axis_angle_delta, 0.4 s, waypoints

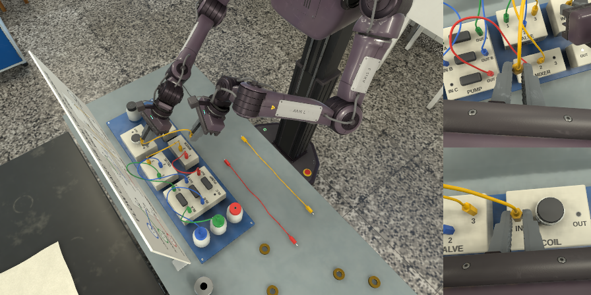R 676 -91 96, 63 0 -77, 0 -100 0, 12. L 565 66 220, 51 -19 -84, -34 -94 0, 11. Base. Camera 833 557 1046, -32 -42 -85, -80 60 1

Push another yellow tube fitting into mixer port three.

right position: 0.0 0.0 -1.9; gripper: 0.0
left position: 0.0 0.0 0.0; gripper: 0.1
base: 0.0 0.0 0.0
